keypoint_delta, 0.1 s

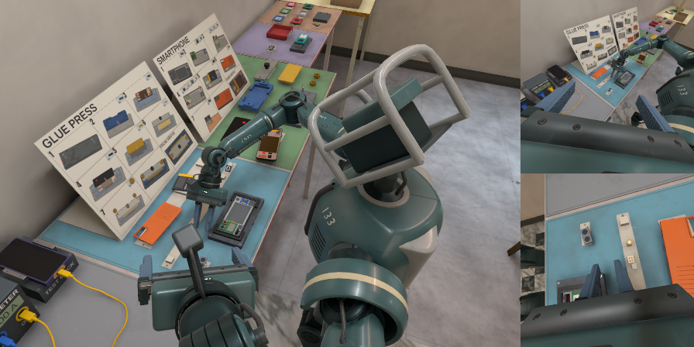R -143 876 727, -16 80 -58, -95 3 31, 26. L -76 440 303, -26 50 82, 97 12 23, 110. Base. Camera 932, 2 67 74, 100 -4 0

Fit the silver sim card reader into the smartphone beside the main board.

R470522509489484481489482481 L500500500 B500500500
